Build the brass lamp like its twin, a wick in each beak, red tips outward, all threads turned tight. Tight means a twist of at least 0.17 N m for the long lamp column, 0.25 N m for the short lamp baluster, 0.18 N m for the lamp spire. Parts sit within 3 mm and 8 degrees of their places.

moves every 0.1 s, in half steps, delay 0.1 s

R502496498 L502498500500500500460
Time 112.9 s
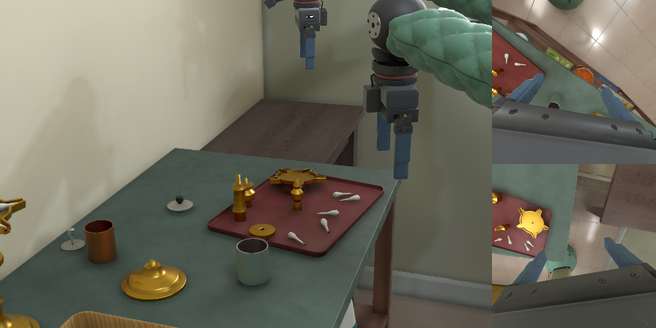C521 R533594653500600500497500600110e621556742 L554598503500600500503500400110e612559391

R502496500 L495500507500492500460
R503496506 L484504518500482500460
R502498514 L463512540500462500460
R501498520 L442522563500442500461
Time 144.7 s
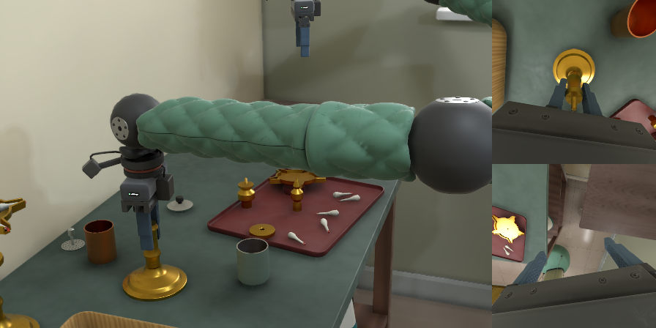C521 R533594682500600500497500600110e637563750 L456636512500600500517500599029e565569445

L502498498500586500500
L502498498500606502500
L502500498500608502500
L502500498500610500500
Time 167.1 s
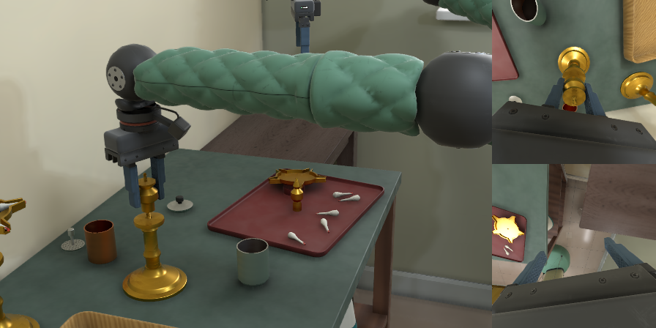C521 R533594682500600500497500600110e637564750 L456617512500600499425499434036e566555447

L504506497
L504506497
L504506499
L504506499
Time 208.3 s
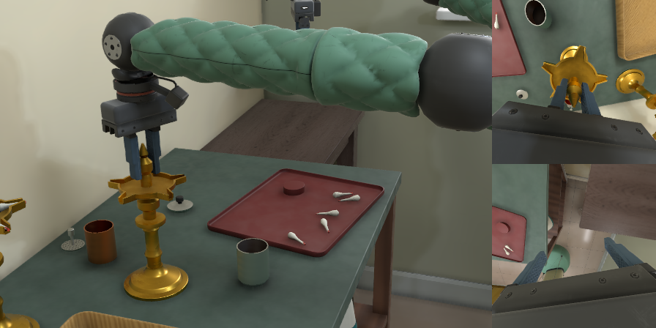C521 R533594682500600500497500600110e637564750 L456604512500600500425500434025e567550448

L502496500500508500500
L502496500500546500500
L502498500500588500500
L504498499500610500500
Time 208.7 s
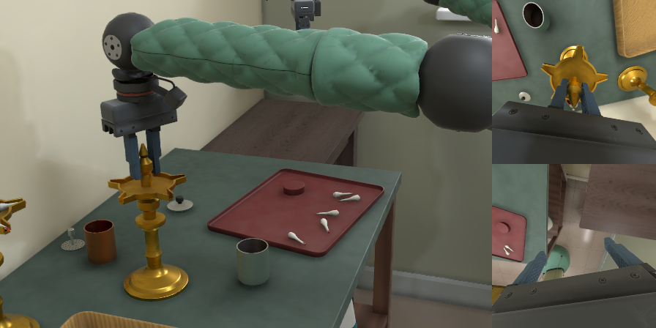C521 R533594682500600500497500600110e637564750 L456604512501600499409500459025e567551447

L504498499500618502500
L504498499500618502500
L504498499500620500500
L504498499500620502500
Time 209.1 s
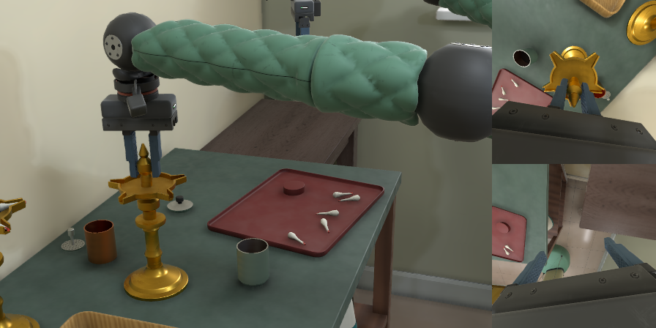C521 R533594682500600500497500600110e637564750 L456604512500600499404500529025e566554447

L504498499500618502500
L504498499500616500500e490514518
L504500497500618502500
L504500499502620502500
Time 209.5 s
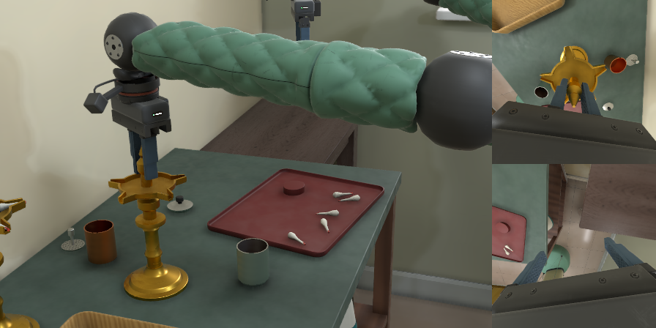C521 R533594683500600500497500600110e637564750 L456604512500600499468500595025e566555446

L504500497502616500500
L504500497500618502500
L504500497502618502500
L502500498502616500500
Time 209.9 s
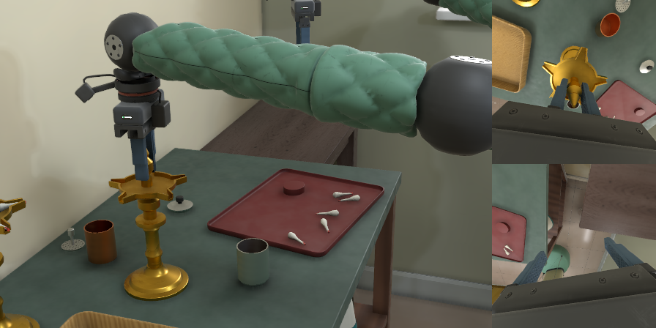C521 R533594683500600500497500600110e637564750 L456604512499600500539500592025e566557446

L502500498500618500500e487514522
L504500497502616502500
L503500495502616502500
L501500496502616500500
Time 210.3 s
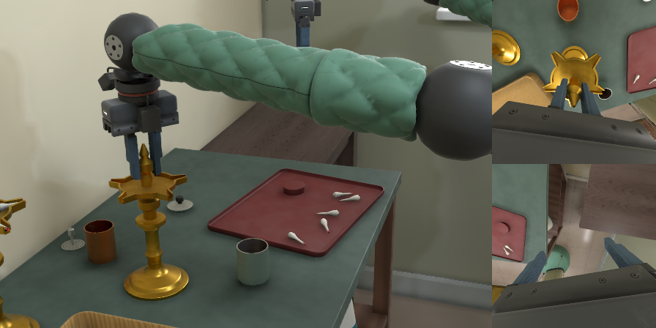C521 R533594682500600500497500600110e637564750 L456604512499600500594500533025e566559445

L502500498500616500500
L502500498500616502500
L501500496502616500500
L501500496500614500500e489508522
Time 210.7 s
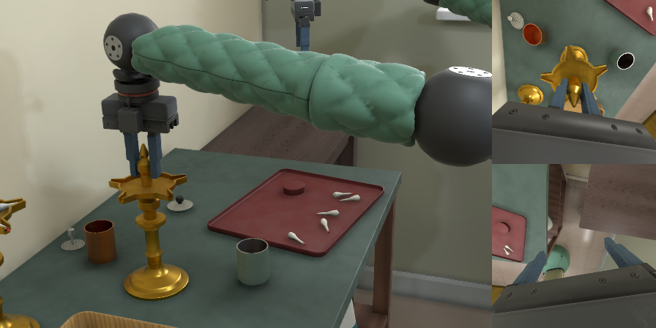C521 R533594682500600500497500600110e637564750 L456604512500600501583500444025e565561446

L502500498500618502500
L502500498500618500500
L502500498500618500500
L502500498500616502500
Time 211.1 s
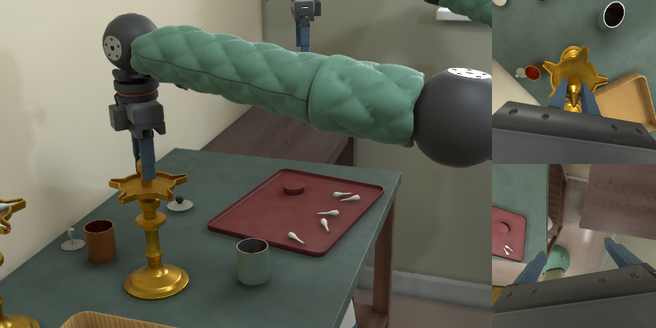C521 R533594682500600500497500600110e637563750 L456604512501600500523500403025e565561446

L502500498500608502500
L502500498500572500500
hold
hold
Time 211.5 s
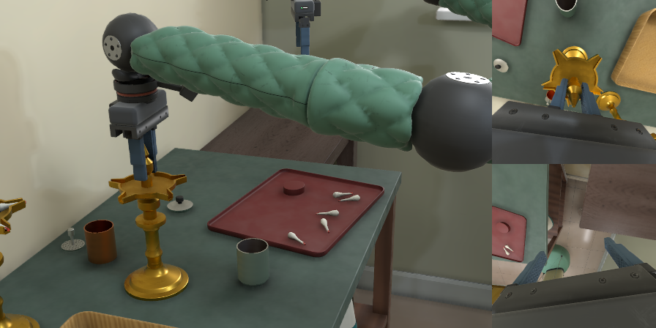C521 R533594682500600500497500600110e637563750 L456604512501600500462500407025e565562446

hold
L502498498500488500510
L501498496500472500507
L502498498500436500500
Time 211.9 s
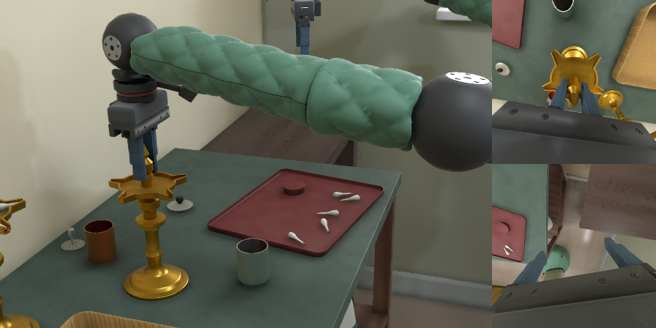C521 R533594682500600500497500600110e637563750 L456604512501600500467500406031e565562447

L502496498500402500500
L504496499500386500500e493496519
L504496497500386500500
L504496497500382500500
